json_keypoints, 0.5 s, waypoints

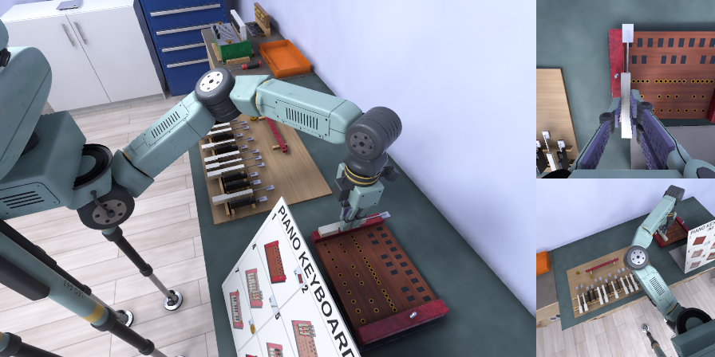R 753 -197 104, 0 0 -100, 0 -100 0, 13. Base. Camera 497 -503 641, 16 66 -73, 96 -28 -4
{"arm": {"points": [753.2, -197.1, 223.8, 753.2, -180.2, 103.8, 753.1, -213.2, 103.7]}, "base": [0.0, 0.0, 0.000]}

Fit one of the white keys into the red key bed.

{"arm": {"points": [753.6, -196.8, 220.6, 753.6, -186.4, 100.6, 753.5, -206.7, 100.5]}, "base": [0.0, 0.1, 0.000]}
